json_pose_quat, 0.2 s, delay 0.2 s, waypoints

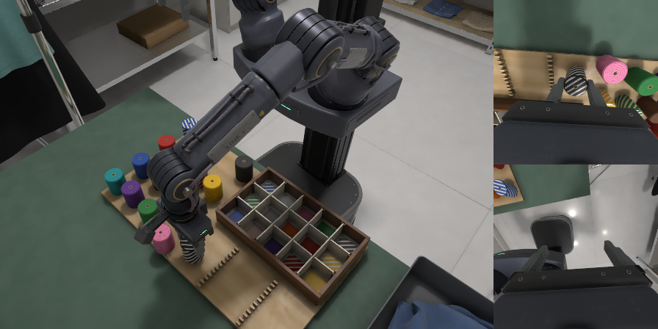R 281 -301 261, 0 0 -100, 0 -100 0, 110. L 638 233 74, 0 0 -100, 7 -100 0, 44. Base. Camera 806 611 780, -43 -49 -76, -75 66 -1
{"right": {"position": [0.281, -0.301, 0.261], "rotation": [0.000, 1.000, 0.000, -0.001], "gripper": 0.110}, "left": {"position": [0.638, 0.233, 0.074], "rotation": [0.002, -0.999, -0.037, 0.002], "gripper": 0.044}, "base": [0.000, 0.000, 0.000]}

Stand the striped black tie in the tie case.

{"left": {"position": [0.632, 0.238, 0.138], "rotation": [-0.002, -0.999, -0.041, 0.002], "gripper": 0.039}, "base": [-0.001, 0.000, 0.000]}
